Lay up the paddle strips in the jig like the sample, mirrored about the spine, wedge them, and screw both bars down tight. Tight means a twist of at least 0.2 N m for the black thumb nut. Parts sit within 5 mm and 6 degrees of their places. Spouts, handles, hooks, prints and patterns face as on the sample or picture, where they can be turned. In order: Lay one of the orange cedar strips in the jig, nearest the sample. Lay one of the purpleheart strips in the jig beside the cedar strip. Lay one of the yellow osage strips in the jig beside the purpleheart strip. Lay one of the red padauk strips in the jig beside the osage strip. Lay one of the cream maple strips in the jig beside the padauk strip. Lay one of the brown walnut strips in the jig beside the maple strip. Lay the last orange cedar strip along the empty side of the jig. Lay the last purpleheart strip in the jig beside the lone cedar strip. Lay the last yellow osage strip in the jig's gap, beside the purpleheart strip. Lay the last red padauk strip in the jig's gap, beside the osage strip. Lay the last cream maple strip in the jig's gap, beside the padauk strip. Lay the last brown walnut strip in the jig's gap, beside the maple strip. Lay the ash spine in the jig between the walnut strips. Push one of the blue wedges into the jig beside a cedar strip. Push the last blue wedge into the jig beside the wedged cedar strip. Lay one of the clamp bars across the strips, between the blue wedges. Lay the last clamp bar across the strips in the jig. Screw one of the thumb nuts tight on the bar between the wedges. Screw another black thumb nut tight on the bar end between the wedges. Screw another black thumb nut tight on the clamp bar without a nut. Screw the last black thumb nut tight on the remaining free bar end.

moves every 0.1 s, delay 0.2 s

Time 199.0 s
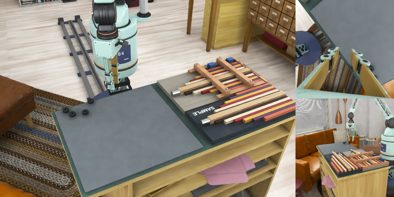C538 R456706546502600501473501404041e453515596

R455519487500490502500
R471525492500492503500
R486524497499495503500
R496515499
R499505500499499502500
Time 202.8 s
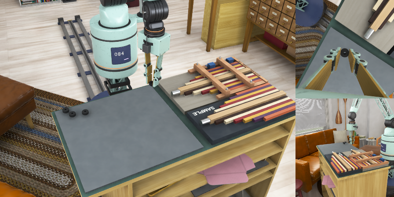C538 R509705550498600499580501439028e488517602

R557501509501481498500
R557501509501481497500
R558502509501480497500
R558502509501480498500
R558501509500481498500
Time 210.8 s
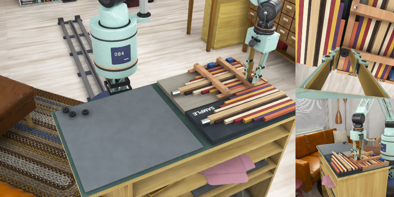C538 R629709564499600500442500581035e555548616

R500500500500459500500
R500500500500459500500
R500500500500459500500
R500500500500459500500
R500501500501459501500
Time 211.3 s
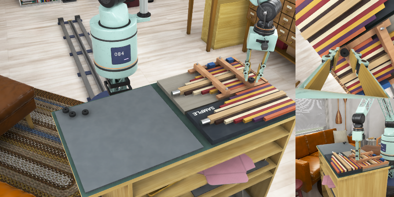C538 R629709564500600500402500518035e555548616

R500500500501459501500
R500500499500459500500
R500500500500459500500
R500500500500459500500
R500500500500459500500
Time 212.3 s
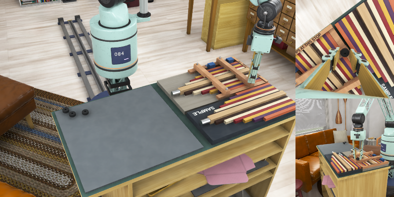C538 R629709564499600500480500402035e555548615

R500500500500459500500
R500501500500459500500
R500500500500459500500
R500500500500459500500
R500500500500459500500
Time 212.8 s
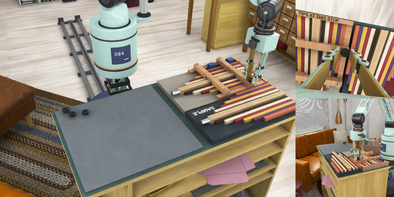C538 R629709564499600500554500416035e555548615

R500500500500459500500
R500500500501459500500
R500500500501459500500
R500500500500459500500
R500500500500459500500
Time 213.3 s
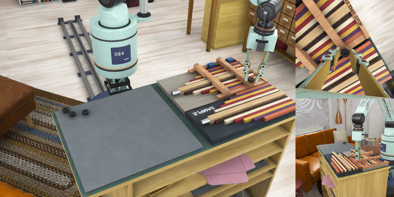C538 R629709564500600500597501478035e555548615

R500500500500459500500
R500500500500459500500
R500500500500460500485
R500500500500470500500
R500500500500486500500
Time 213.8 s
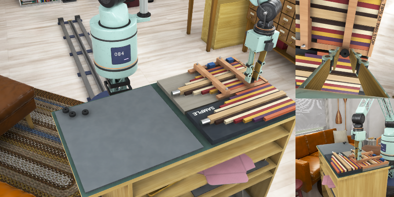C538 R629709564500600500585501552035e555548615

hold
R500500500500500500500
hold
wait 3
R500500500500517500500
R500500500500534500500
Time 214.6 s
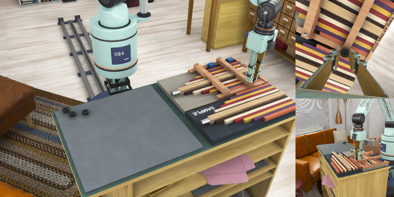C538 R629709564500600500573500568028e555548615

R500500500500540500500
R500500500500539500500
R500500500500540500500
R500500500500540500500
R499500500500540500500
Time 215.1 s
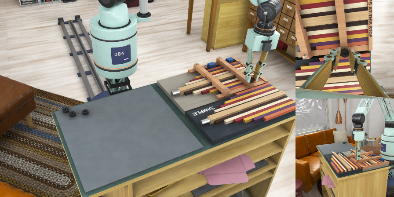C538 R629709564499600500599501513028e555549615

R499500500500540500500
R499500500499540500500
R499500500499540500500
R499500500500540500500
R499500500500540500500
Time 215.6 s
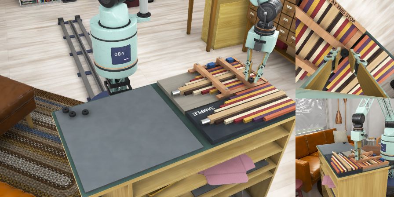C538 R629709564499600500581500441028e555549615

R499500500500540500500
R499500500500540500500
R499500500500540500500
R499500500500540501500
R499500500500540501500
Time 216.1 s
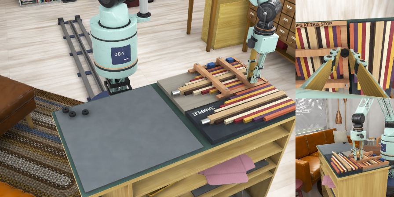C538 R629709564500600500519500402028e555549615

R499500500499540500500
R499500501499540500500
R499500501500540500500
R499500500500540501500
R499500500500540501500
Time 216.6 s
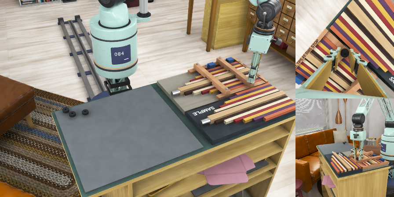C538 R629709564500600500447500415028e555548615

R499500501500540501500
R499500501500540500500
R499500501500540500500
R499500501500540500500
R499500501500540500500
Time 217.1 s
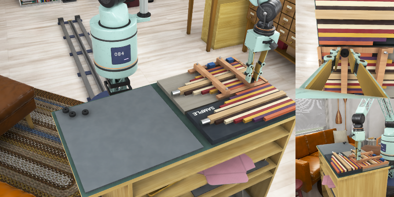C538 R629709564500600500403500475028e555549615

R499500501500540500500
R499500501500540500500
R500500501500540500500
R500500501500540500500
R500500501500540500500
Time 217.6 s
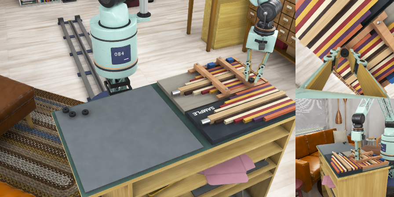C538 R629709564499600500412500548028e555549615

R500500501500540500500
R500500501500540500500
R500500500500540500500
R500500500499540500500
R500500501499540500500
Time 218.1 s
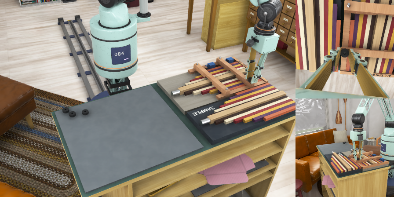C538 R629710564499600500469500595028e555549615

R500500501499540500500
R500500500500537500510
R500500500500522500507
R500500500499504500500
R500500501499483500500
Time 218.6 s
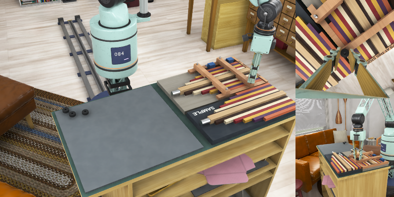C538 R629710564499600501538500593030e555549615

R500500500500466500500
R500500500501459500500
R500500500501459500500
R500500500500459500500
R500500500500459500500
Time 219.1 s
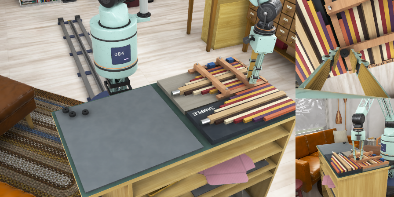C538 R629710564499600500492500600035e555549615

R500500500500459500500
R500500500500459500500
R500500500500459500500
R500500500500459500500
R500500500501459500500
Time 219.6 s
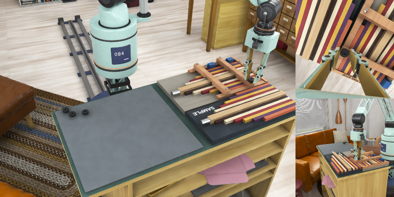C538 R629710564499600500425500566035e555549615

R500500500501459500500
R500500499500459500500
R500500500500459500500
R500500500500459500500
R500500500500459500500
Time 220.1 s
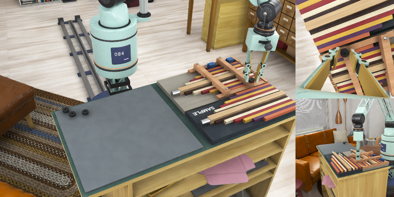C538 R629710564500600500400500494035e555549615

R500500500500459500500
R500500500500459500500
R500500500500459500500
R500500500500459501500
R500500500500459501500
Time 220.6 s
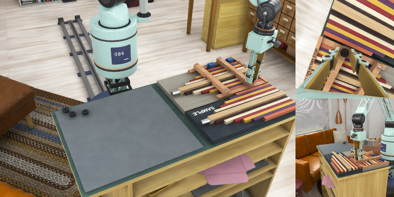C538 R629710564500600500432500426035e555549615

R500500500500459500500
R500499500501458500500
R500500500501459500500
R500501500500459500500
R499500500500459500500
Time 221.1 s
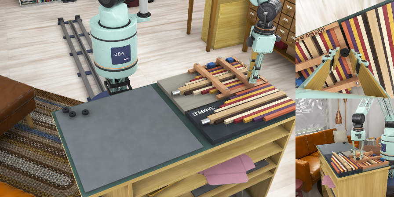C538 R629709564499600500504500400035e555549615

R500499500500459500500
R500500500500459500500
R500500500500459500500
R500500500500459500500
R500501500501459500500
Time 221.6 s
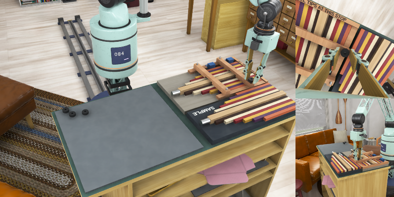C538 R628709564499600500572500431035e555549615

R500500500501459500500
R500500500500459500500
R500500500500459500500
R500500500500459500500
R500500500500459500500
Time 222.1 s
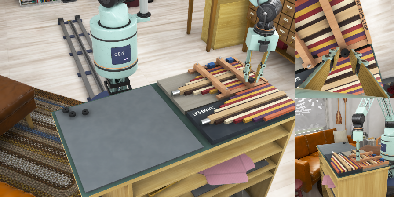C538 R629710564499600500600501501035e555549615

R500500500500459500500
R500500500500464500485
R500500500500478500500
R500499500500492500500
hold
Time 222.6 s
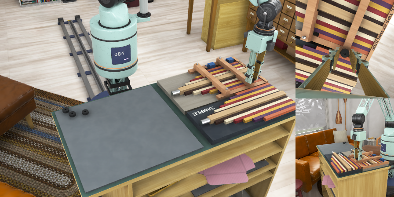C538 R629710564499600500575501566035e555549615

R500500500
hold
hold
R500500500500500500490
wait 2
R500500500500517500500
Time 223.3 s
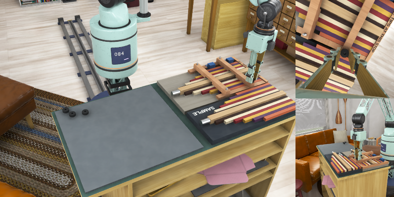C538 R629709564499600500573501568028e555549615

R500500500500534500500
R500500500500540500500
R500500500500540500500
R500500500500540500500
R500500500500540500500
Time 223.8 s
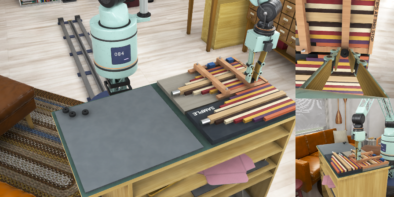C538 R629710564499600500596501528028e555549615

R500500500500540500500
R499500500499540500500
R499500500499540500500
R499500500500540500500
R499500500500539500500
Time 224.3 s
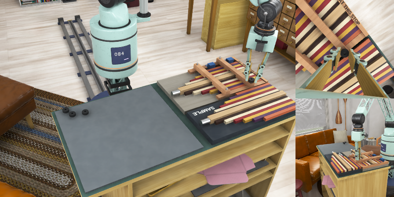C538 R629710564499600500589501454028e555549615

R499500500500540500500
R499500500499540500500
R499500500499540500500
R499500500500540500500
R499500500500540500500
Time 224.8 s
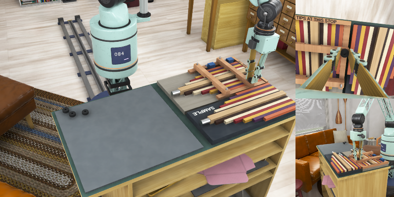C538 R629710564500600500534500406028e555549615

R499500500499540500500
R499500500500540501500
R499500501500540501500
R499500501499540501500
R499500501499540500500
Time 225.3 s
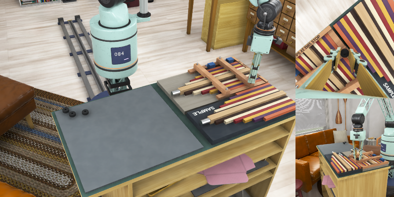C538 R629710563500600500460500408028e555549615

R499500501500540500500
R499500501500540501500
R499500501500540501500
R499500501500540500500
R499500501500540500500
